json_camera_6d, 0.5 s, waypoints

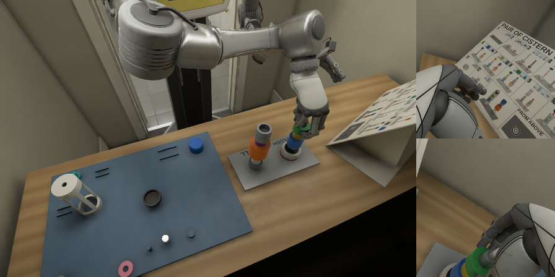R 259 -36 586, 3 61 80, 20 78 -60, 36, tips 14 23 134, 26 74 136, 7 75 135, -12 46 61. L 392 -198 728, 25 95 -17, -96 23 -13, 104, tips 9 10 133, 25 -112 135, 6 -113 135, -11 -113 131. Base. Camera 600, -3 -61 -79
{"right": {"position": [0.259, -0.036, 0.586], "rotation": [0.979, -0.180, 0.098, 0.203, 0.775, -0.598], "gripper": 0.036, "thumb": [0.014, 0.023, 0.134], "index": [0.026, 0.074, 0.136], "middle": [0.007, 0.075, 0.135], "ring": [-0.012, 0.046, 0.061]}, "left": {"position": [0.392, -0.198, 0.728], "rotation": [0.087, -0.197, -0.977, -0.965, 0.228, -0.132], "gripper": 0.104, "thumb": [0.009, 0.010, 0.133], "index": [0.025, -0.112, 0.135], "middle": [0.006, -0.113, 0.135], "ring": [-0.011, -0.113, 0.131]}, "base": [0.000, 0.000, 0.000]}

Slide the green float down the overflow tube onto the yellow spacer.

{"right": {"position": [0.258, -0.036, 0.587], "rotation": [0.979, -0.177, 0.098, 0.200, 0.773, -0.602], "gripper": 0.039, "thumb": [0.014, 0.021, 0.133], "index": [0.026, 0.077, 0.136], "middle": [0.007, 0.077, 0.136], "ring": [-0.012, 0.046, 0.061]}, "left": {"position": [0.392, -0.198, 0.728], "rotation": [0.090, -0.198, -0.976, -0.965, 0.226, -0.135], "gripper": 0.104, "thumb": [0.009, 0.010, 0.133], "index": [0.025, -0.112, 0.135], "middle": [0.007, -0.113, 0.135], "ring": [-0.011, -0.113, 0.131]}, "base": [0.000, 0.001, -0.001]}
